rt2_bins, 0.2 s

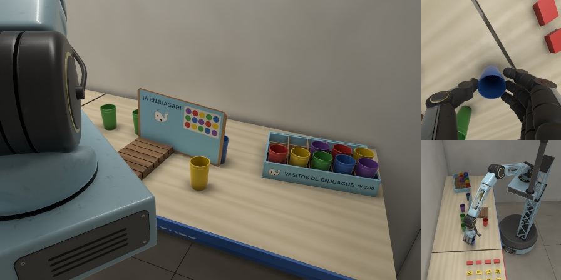R 232 833 87, 1 0 -100, 5 100 0, 52, tips 0 -37 175, 30 34 177, 0 38 178, -30 35 177. Base. Camera 47 -386 584, 53 70 -49, 82 -58 5

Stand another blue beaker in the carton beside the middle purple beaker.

0 130 127 146 128 128 128 193 128 128 128 128 128 128 128 128 128 128 128 128 128 128 128
